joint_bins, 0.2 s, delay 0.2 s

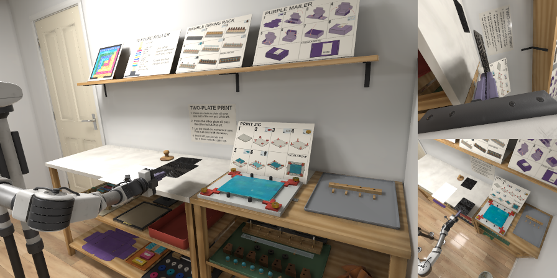R joints -4 85 -112 113 -42 -35 34, 459 591 910, 1 100 0, 1 0 100, 1. Torso joints 592. Base. Camera 1268 -216 1326, -54 81 -23, 84 54 -7

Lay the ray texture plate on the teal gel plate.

128 128 128 128 128 128 128 0 128 133 130 128
